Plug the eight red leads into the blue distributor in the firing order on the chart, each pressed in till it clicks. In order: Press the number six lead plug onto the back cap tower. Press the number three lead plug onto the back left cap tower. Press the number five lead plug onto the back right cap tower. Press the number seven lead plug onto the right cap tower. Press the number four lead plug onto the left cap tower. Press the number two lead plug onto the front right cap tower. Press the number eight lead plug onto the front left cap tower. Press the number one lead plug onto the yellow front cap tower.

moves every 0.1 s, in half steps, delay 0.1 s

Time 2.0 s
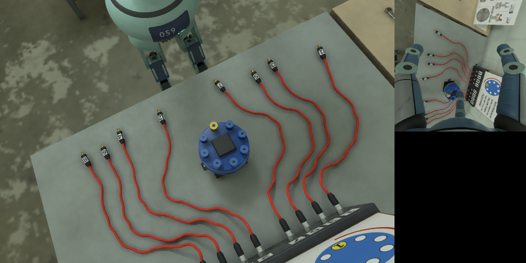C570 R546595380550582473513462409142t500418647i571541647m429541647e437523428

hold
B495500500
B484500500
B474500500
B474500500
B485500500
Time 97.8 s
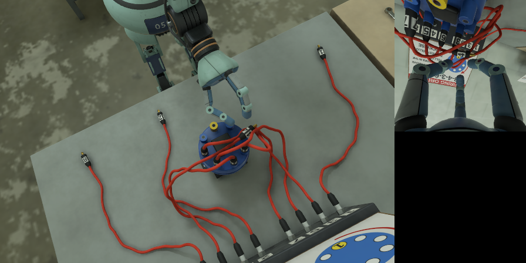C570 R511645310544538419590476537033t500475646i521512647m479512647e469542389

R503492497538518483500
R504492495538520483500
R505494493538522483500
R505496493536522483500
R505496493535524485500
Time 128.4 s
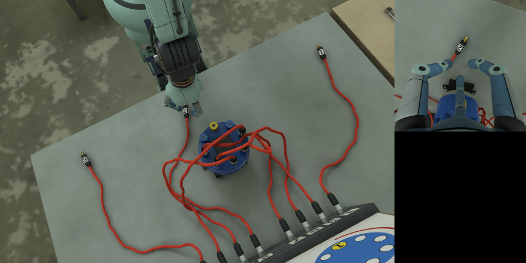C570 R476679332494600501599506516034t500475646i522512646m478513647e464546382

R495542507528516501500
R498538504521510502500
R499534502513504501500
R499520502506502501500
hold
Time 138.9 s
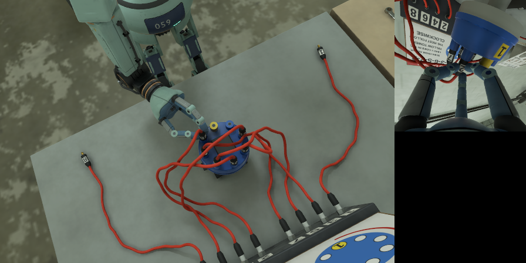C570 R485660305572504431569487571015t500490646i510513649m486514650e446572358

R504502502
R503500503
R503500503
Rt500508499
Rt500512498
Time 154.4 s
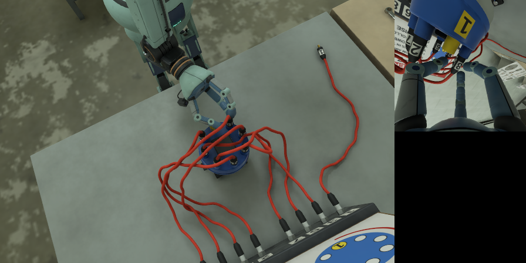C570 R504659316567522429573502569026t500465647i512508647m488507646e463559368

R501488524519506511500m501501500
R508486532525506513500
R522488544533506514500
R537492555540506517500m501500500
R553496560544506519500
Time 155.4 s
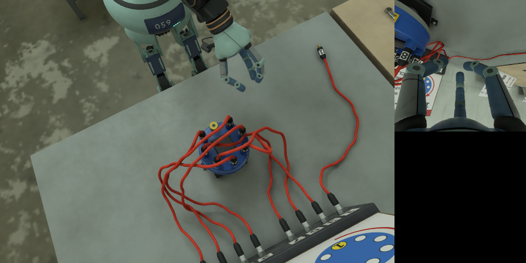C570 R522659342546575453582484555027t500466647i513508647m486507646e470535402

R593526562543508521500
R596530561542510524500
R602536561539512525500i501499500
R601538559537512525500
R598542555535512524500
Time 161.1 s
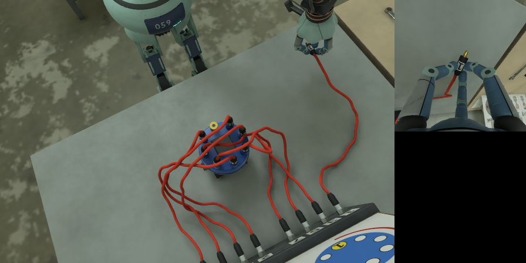C570 R563672369522598501596478520014t500486648i511510649m490512649e497550400

R398454450462508477500
R397458445458512482500
R398462443456512486500
R399468441455512489500
R400474438453512493500
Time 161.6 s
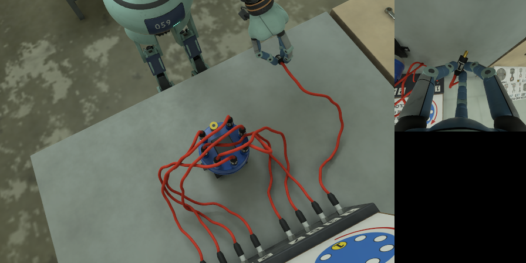C570 R536658354541584464591465522014t500486648i511510649m490512649e474534407

R405476437451514498500
R414476437451514503500
R419480435451514507500
R424486435452516510500
R433492434453514513500
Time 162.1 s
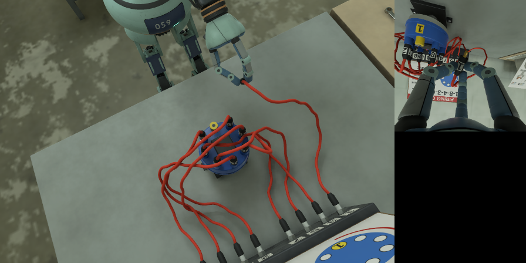C570 R511651335536558427593474526014t500486648i511510649m490512649e469533404

R443496434454514515500
R457502438459512515500
R471506446464510513500
R483508458472508510500
R493508471480504507500
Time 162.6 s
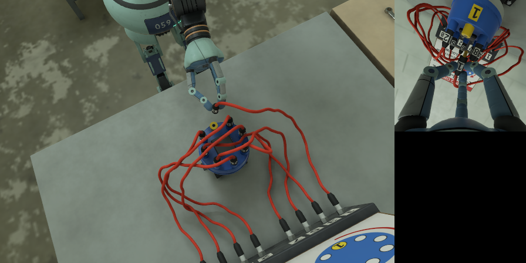C570 R496648318522528407598495521014t500486648i512510649m491513649e475545388

R497506486
hold
R500500500498502499500
hold
hold
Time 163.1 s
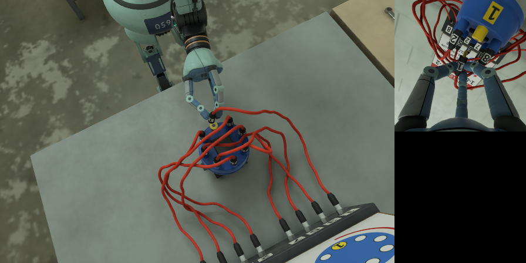C570 R495649314519520404598500519014t500486648i512510649m491513649e477551382

hold
hold
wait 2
R500504500501500492500
R500510500503500484500
R497512501502500481500
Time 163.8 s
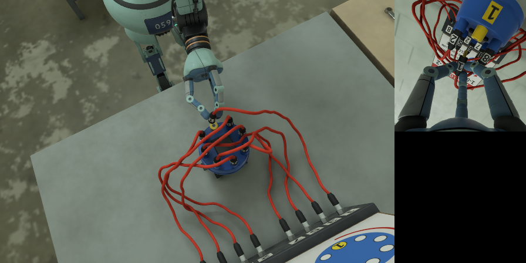C570 R495649314519520404598498519014t500486648i512510649m491513649e478551382

R497512501502498481500
R500516500
R500518500502500496500
R500516500
R500512500
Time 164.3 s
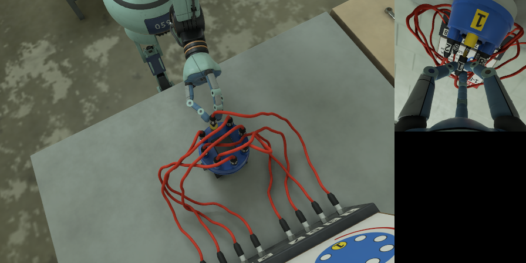C570 R495653314522520404597486520014t500486648i512510649m491513649e478555378

R500512500
R500510500
R500506500
hold
hold
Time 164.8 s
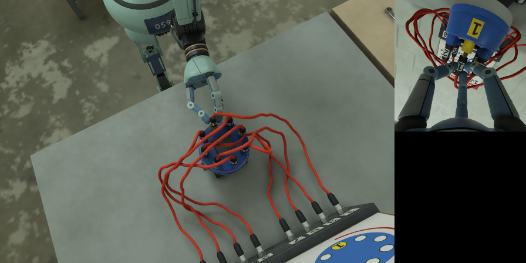C570 R495656314522519404597486519014t500486648i512510649m491513649e479558376

R499508502
R499514502
R498518499
R498520499
R500522500
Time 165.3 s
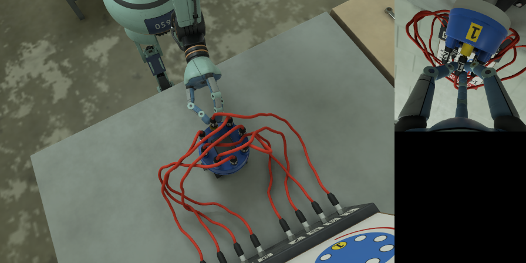C570 R495658314522519404597486519014t500487648i511510649m490513649e480560375

R500522500
R500518500
hold
R500510500
R502504501
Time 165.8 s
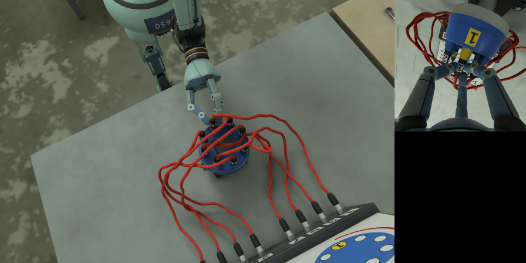C570 R494659314522518404597486520014t500487647i509511648m488514650e481562373

R503500499
R504498500
hold
hold
Rt500497500i507503500m495501500
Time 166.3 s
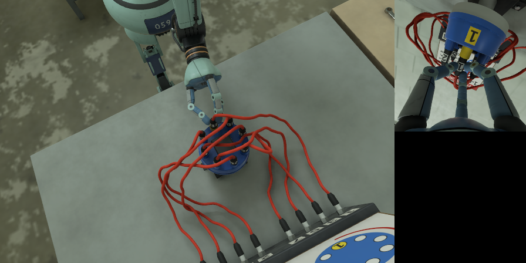C570 R495659314522519404597486519014t500487647i511510649m490513649e480560374

Rt500491497i507503499m492505500
R502500501i507503499m493504499
Rt500491497i508505500m491505500
Rt500486500i504502500m496500499
Rt500490502i503500500m497497499
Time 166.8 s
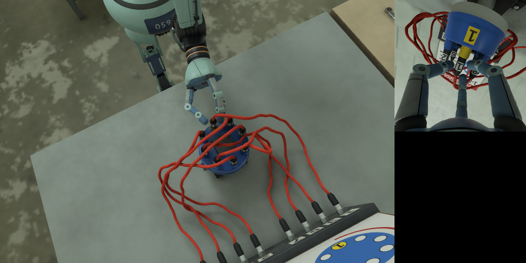C570 R495659314522520404597485519033t500477644i519514648m481518649e480560375

Rt500495502i501498499m499495498
hold
Rm499498499
hold
Rt500501500
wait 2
R502498505
R505494513
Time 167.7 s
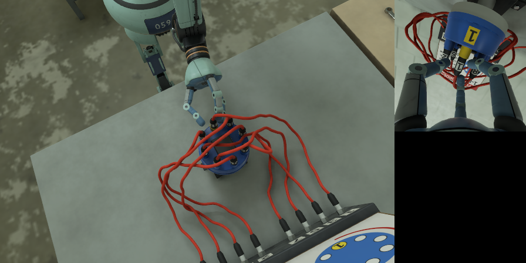C570 R495659314522520404597485519036t500470646i521513647m480513647e480560375

R502490520506500502500
R497486527512500503500
R491476537516500503500
R490470544520500504500
R494476534518500503500
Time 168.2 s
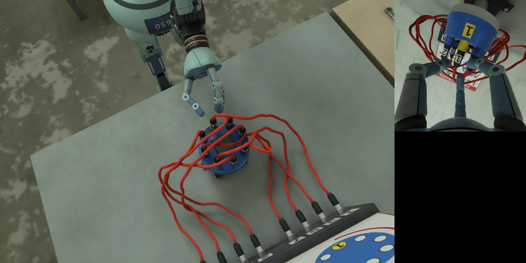C570 R494655321522527406597486518036t500470646i521513647m479513647e479552381

R498490514
hold
hold
hold
hold
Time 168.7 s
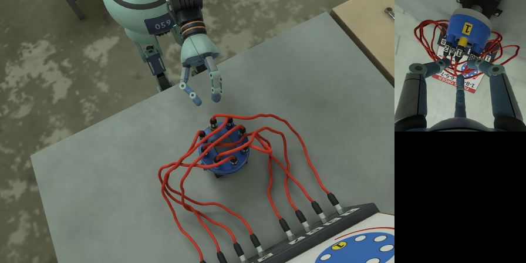C570 R494653325521535409598486517036t500470646i521512647m479513647e475545388

R501488503510500502500t500497500i508504500m492504500
R500474504520500504500t500485500i518510500m482510500
R494458513527500507500
R493448517534502508500t500489500
R494442519538502508500
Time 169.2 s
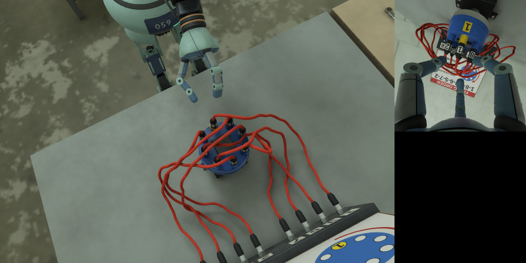C570 R493648326520547414598487515064t500459646i534520647m466520647e468535400

R497444518538500508500
R500452515524498504500
R501464513511498500500
R499478508
R500486504
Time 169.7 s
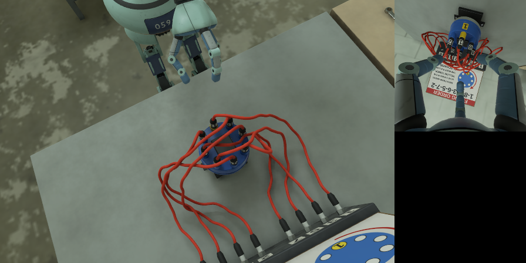C570 R492634332517567428599489513074t500455646i539522647m461522647e454525423

hold
R500498500
hold
hold
hold
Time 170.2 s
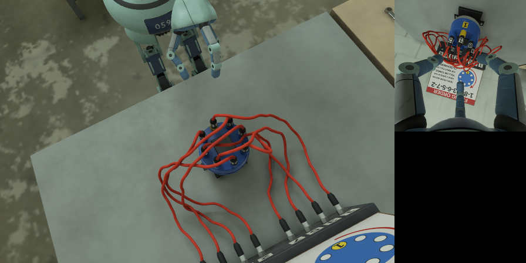C570 R492633332517567428599489513074t500455646i539522647m461522647e452524425

hold
hold
hold
hold
hold
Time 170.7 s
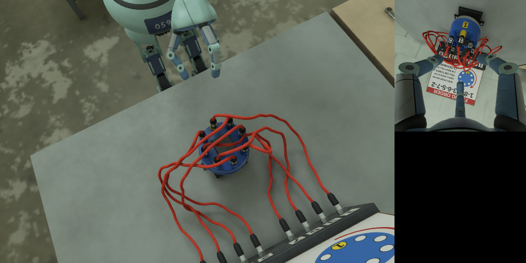C570 R492633332517567428599489513074t500455646i539522647m461522647e452524425

done
